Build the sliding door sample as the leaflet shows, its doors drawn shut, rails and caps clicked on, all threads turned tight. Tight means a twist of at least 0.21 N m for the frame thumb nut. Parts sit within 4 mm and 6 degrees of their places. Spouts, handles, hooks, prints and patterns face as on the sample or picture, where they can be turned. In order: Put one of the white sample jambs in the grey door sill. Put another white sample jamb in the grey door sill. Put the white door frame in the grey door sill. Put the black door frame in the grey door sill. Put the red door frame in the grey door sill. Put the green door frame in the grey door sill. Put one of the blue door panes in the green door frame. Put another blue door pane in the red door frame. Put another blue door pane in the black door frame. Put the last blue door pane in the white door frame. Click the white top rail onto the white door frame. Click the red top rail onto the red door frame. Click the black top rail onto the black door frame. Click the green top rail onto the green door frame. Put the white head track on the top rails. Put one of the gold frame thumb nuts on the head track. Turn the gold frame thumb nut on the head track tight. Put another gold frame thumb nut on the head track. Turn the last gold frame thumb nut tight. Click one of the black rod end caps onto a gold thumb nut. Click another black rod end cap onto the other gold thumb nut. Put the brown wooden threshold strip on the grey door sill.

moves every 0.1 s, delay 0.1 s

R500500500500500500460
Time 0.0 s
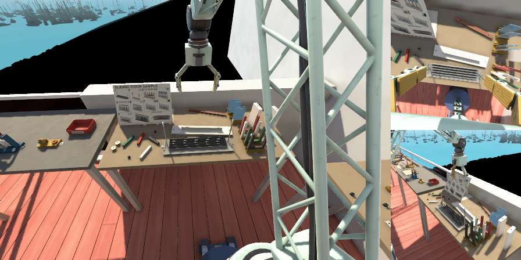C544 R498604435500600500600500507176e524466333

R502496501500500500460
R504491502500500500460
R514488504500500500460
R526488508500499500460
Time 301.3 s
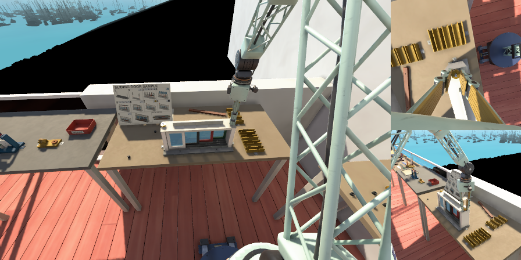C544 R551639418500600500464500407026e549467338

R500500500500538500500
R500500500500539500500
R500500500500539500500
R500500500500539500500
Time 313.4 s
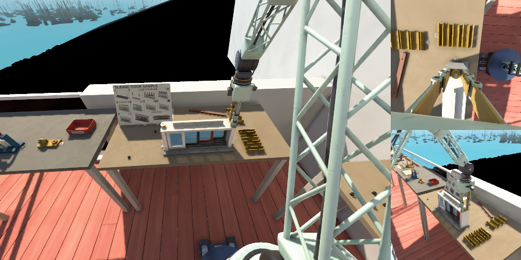C544 R551639418500600500507500400038e549467338

R500500500500462500500
R500500500500461500500
R500500500500461500500
R500500500500461500500
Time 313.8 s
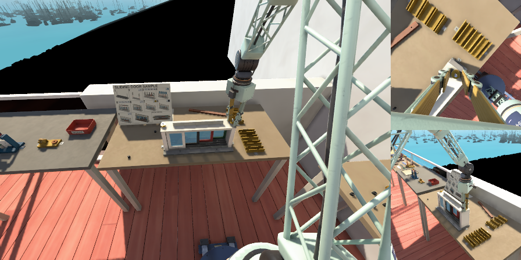C544 R551639418500600500562500422038e549467338

R500500500500461500500
R500500500500461500500
R500500500500462500500
R500500500500462500500
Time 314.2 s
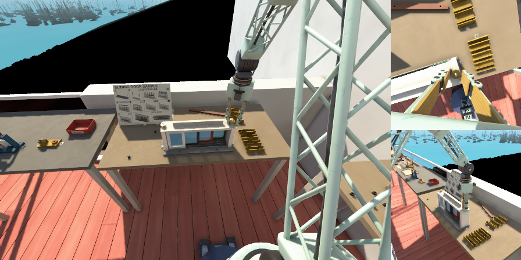C544 R551639418500600500596500471038e549467338

R500500500500461500500
R500500500500461500500
R500500500500462499500
R500500500500462499500
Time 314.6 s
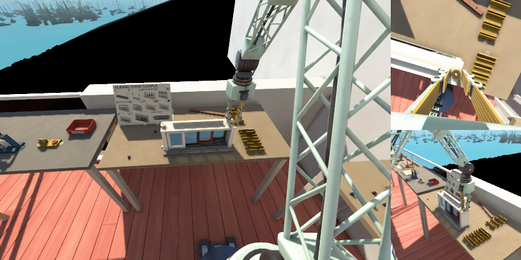C544 R551639418500600500595500531038e549467338

R500500500500461500500
R501500500500461500500
R500500500500461500500
R499499500500462500500
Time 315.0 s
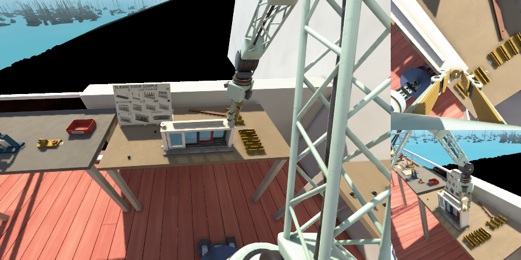C544 R551639418500600500561500579039e549467338

R500500501500464500500
R500500500500476500500
hold
hold
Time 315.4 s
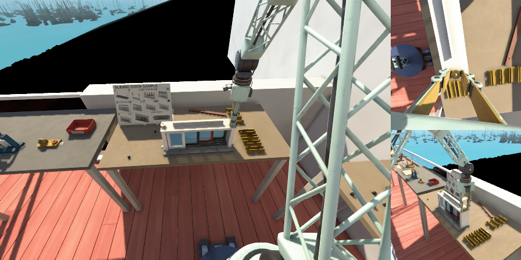C544 R551639418500600500521500598039e549467338

R500500500500501500461
hold
hold
hold
hold
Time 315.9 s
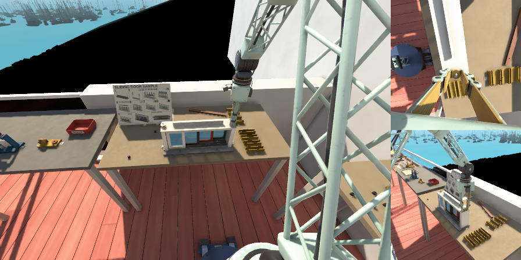C544 R551639418500600500522500598028e549467338

R500500500
R500500500500502500500
R500500500500515500500
R500500500500531500500
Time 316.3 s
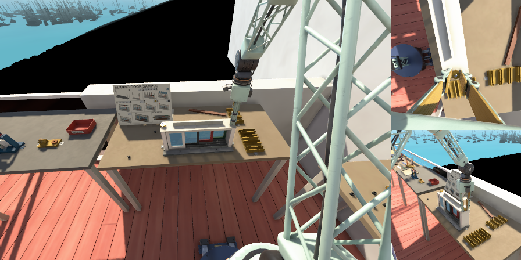C544 R551639418500600500523500597026e549467338

R500500500500538500500
R500500500500539500500
R500500500500540500500
R500500500500540500500
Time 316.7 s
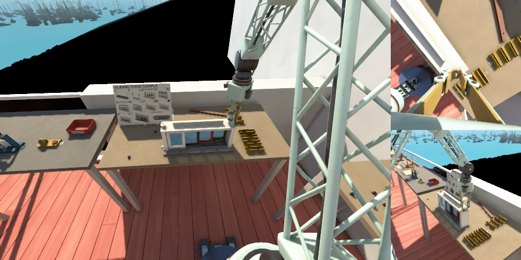C544 R551639418500600500570500572026e549467338

R500500500500539500500
R500500500500539500500
R500500500500539500500
R500500500500539500500
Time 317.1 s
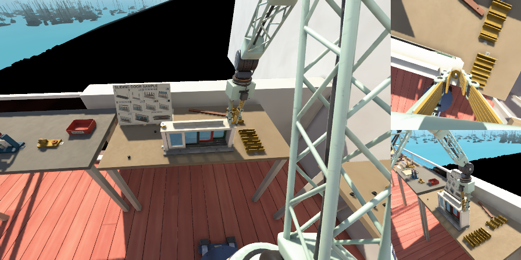C544 R551639418500600500598500518026e549467339

R500500500500540500500
R500500500500540500500
R500500500500539500500
R500500500501539500500
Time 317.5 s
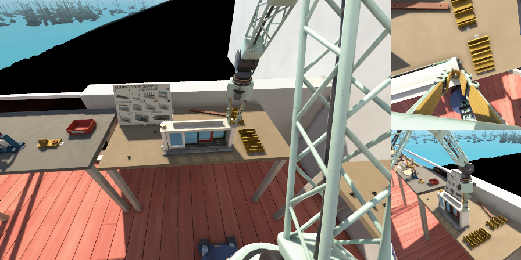C544 R551639418500600500591500458026e549467339

R500500500501540500500
R500500500500540500500
R500500500500539500500
R500500500500539500500
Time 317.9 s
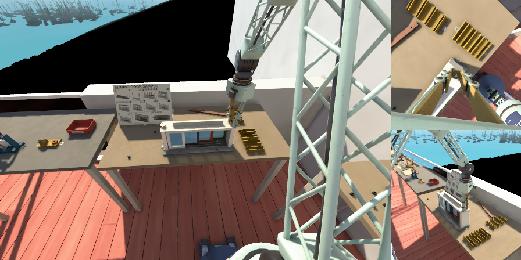C544 R551639418500600500550500413026e549467339

R500500500500540500500
R500500500500540500500
R500500500500539500500
R500500500500539500500
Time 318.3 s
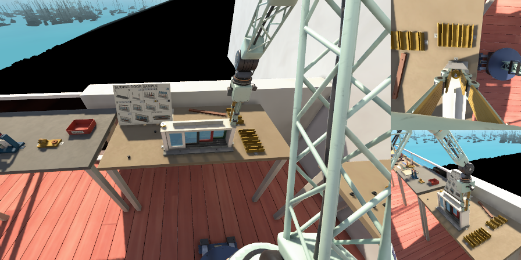C544 R551639418500600500491500400026e549467339

R500500500501540500500
R500500500501532500500
R500500500500517500500
hold
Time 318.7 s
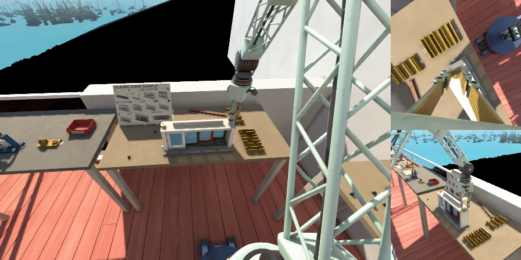C544 R551639418500600501442501419028e549467338

hold
R500499500500501500513
hold
hold
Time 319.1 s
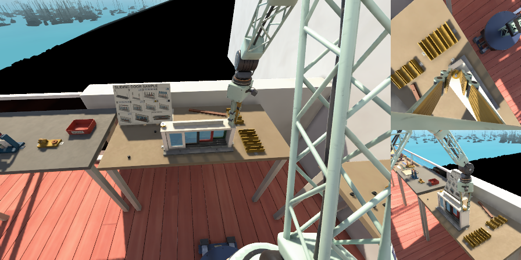C544 R551640418500600500438500421027e549467339

hold
hold
hold
hold
hold
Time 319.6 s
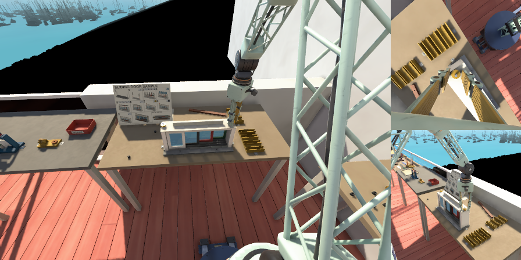C544 R551639418500600500438500422041e549467339

R500496500
R500490500
R500482500
R500477500
R500475499
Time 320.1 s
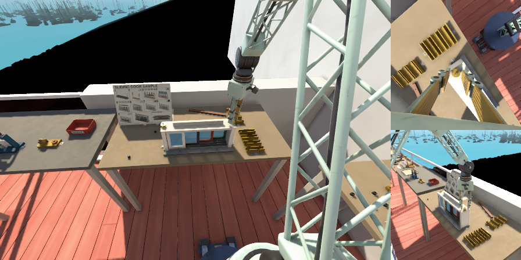C544 R551635418500600500438500422041e549465336

R500476499
R500483500
R500490501
R500496501
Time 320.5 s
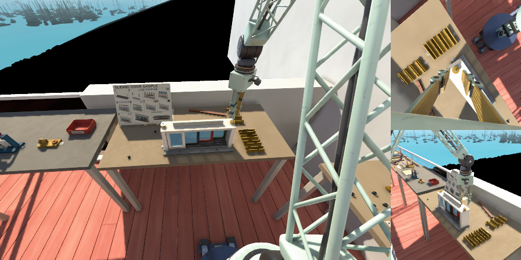C544 R551625418500600500438500422041e549461330

hold
hold
hold
B499500500
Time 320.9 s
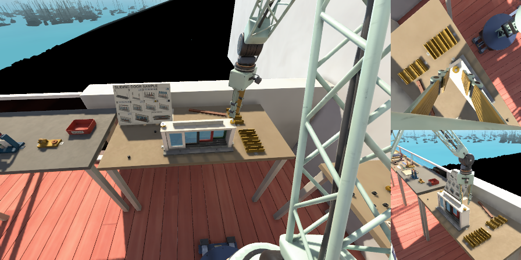C544 R551624418500600500438500422041e549461329

B491500500
B477500500
R500498498 B463500500
B454500500
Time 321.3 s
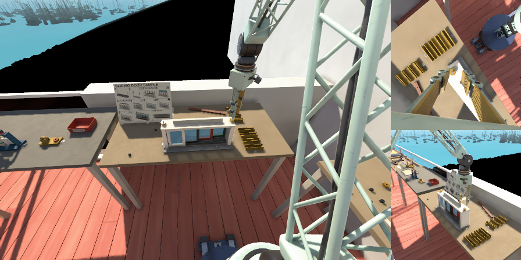C544 R551624418500600499438499422041e549461332

B452500500
B456499501
B468499501
B483501500
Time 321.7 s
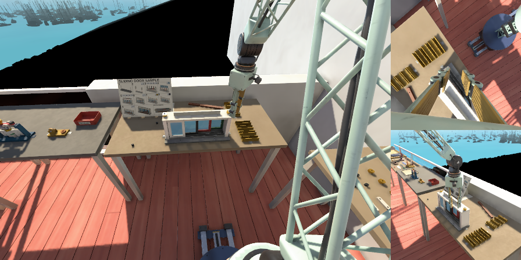C544 R550624418500600500438500422041e548461332

hold
hold
hold
hold
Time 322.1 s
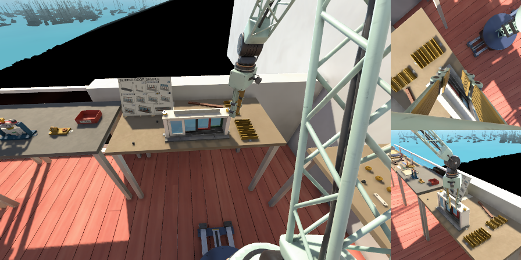C544 R550624418500600500438500422041e549461329

hold
hold
R499499500500500500489
R496495500
R490490500
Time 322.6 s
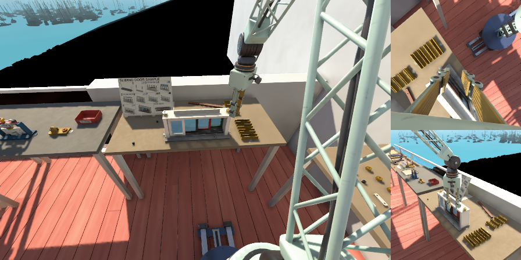C544 R550624418500600500438500422041e549461329

R478489500500499500500
R465492500500498500500
R454497500500498500500
R448500500500498500500
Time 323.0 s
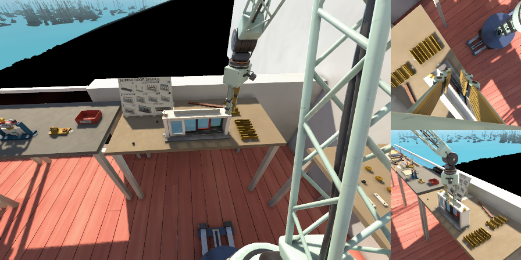C544 R541620418500600500439500421030e544460327

R446504500500498501500
R446506500500498501500
R446507500500498501500
R445508500500497502500
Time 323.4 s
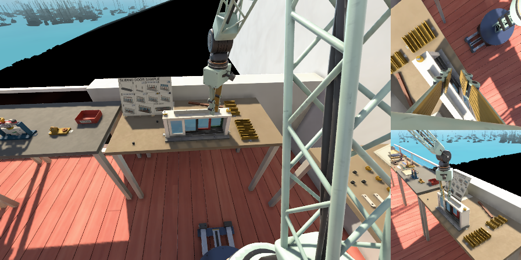C544 R518621417502600500441501419030e532461328

R446508499500497502500
R447509500500498502500
R446510500500498502500
R447510500500498502500
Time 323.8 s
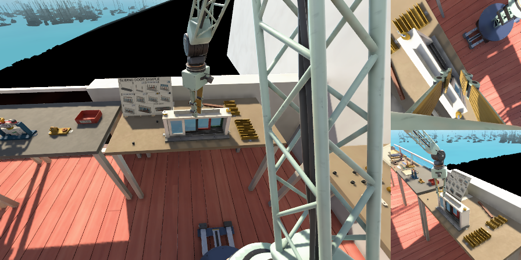C544 R494624417502600500444501417030e519465330

R447510500500498502500
R447511500500498502500
R446511500500498502500
R447512500501498502500
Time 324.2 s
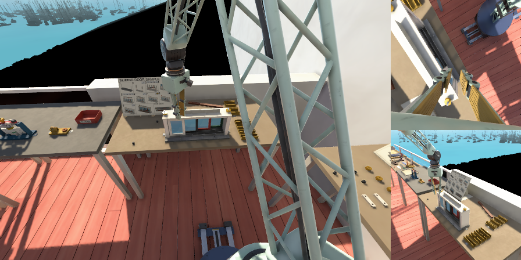C544 R470629417502600499447501415030e506470333

R447513500501498502500
R447514500500498502500
R448515501500498502500
R449517501501497502500
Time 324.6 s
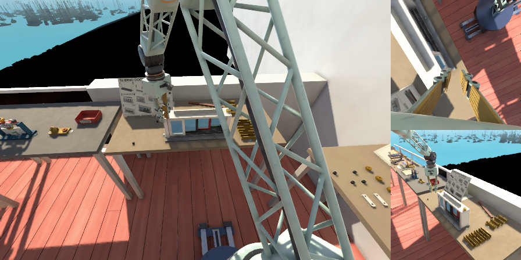C544 R446634416502600499449500414030e492478336

R449518500
R449519500501498502500
R450522501501498502500
R451524501501498502500
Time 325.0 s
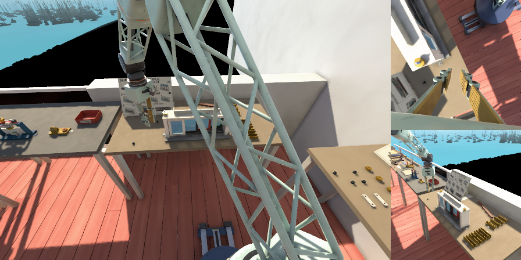C544 R424642416502600499452501412030e478488339

R453527501500498502500
R455530500500498502500
R459535501501498502500
R462539501
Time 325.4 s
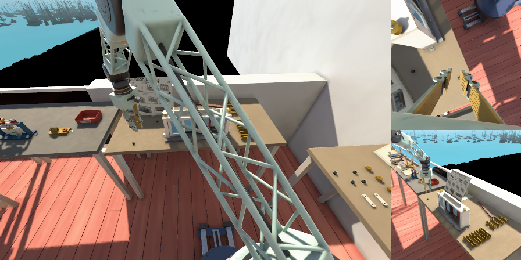C544 R403653416502600499455500411030e463502342

R471543501501499503500
R480544501
R489537501
R495529501
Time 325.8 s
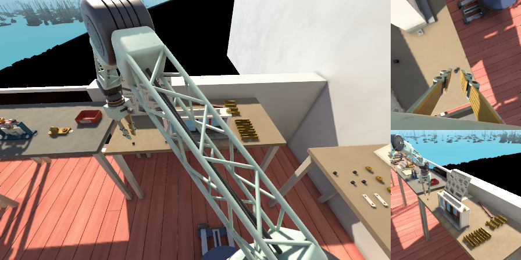C544 R389671416502600499456500410030e452517346

R499517501
R501509501
R501503501501499501500
hold
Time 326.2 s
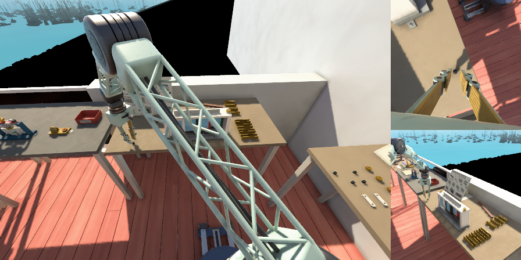C544 R388680416500600499456500410030e450522348

hold
hold
hold
hold
R500504501500501500500
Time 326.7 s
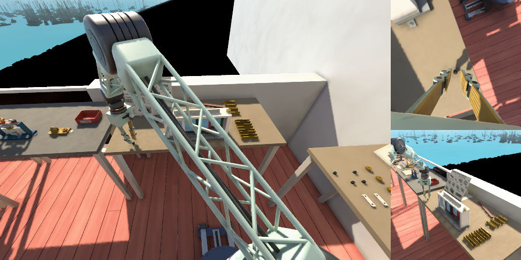C544 R388680416500600500457500410030e450522348

R500508501
R501512501
R501513501
R500511500
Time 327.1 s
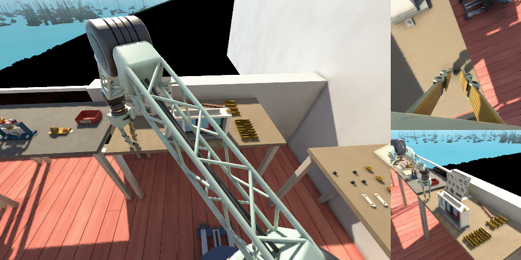C544 R388684416500600500456500410030e449524349

R500507500
R500503500
R500501500
hold
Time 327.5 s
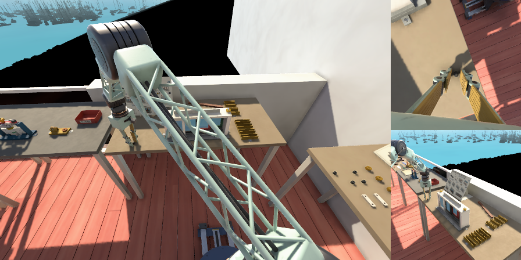C544 R388687416500600500456500410030e449526350

R500500500500500500470
hold
hold
hold
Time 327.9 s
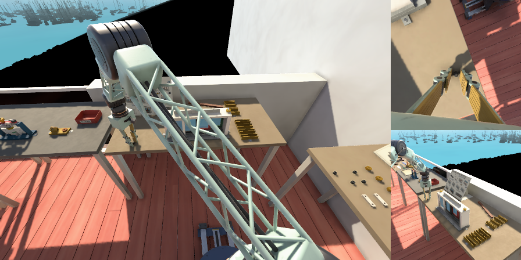C544 R388687416500600500456500410023e449526350

hold
hold
hold
hold
R500493500
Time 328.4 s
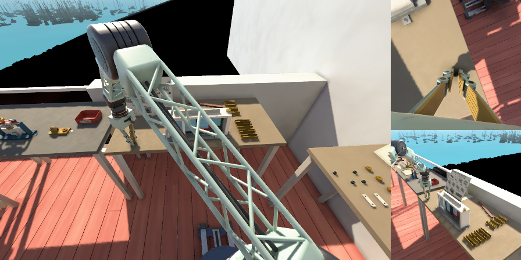C544 R388687416500600500456500410014e449526350

R501485500
R505473501
R510465504
R518458506
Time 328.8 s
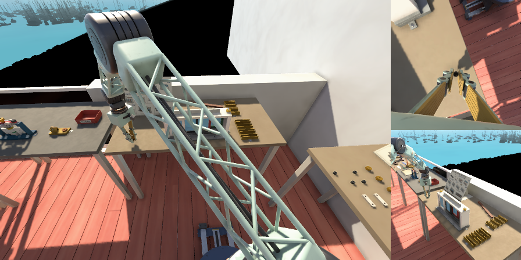C544 R390678417500600500456500410014e451521348

R525456508
R530457510
R533460512
R535463512
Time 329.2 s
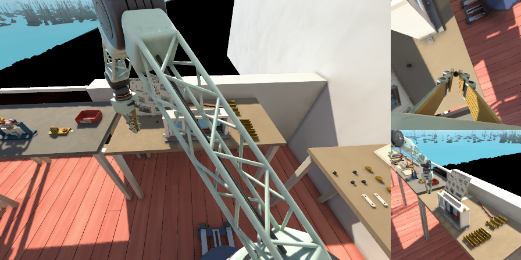C544 R401659421499600501456500410014e461507346

R537465512
R538465513
R540467514
R541468514
